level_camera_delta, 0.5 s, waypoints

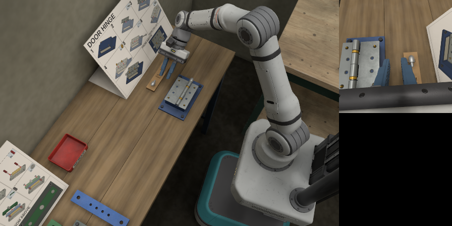R 10 1123 742, -34 74 -58, -88 -4 47, 21. Camera 2069, 2 89 45, 100 -2 0

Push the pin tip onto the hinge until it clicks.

R448519497497501495501
